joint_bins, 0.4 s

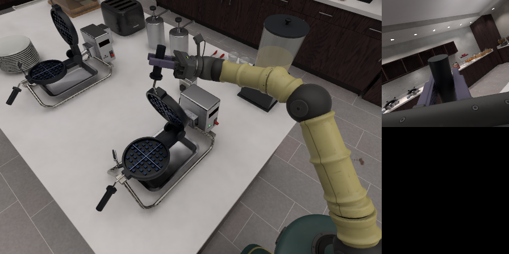R joints 26 49 20 64 103 70 71, 781 0 561, 58 76 30, 82 -54 -21, 27. Torso joints 829. Camera 324 353 956, 40 -47 -79, -75 -66 2

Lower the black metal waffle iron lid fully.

96 114 116 144 115 95 101 1 128
